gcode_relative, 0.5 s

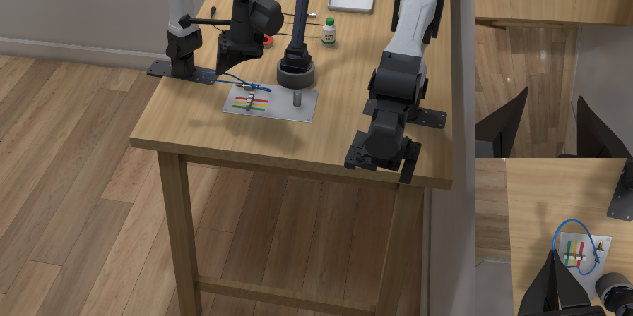R 208 -133 935, 7 -12 -99, -92 -40 -2, 3. L 398 296 917, -4 -3 -100, 4 100 -3, 75. Camera 1409 378 1809, -70 -27 -66, -34 94 -3

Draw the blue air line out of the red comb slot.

T1 G91 G1 X36.1 Y59.4 Z-46.8 A0.0 B2.4 C44.5 S0.0
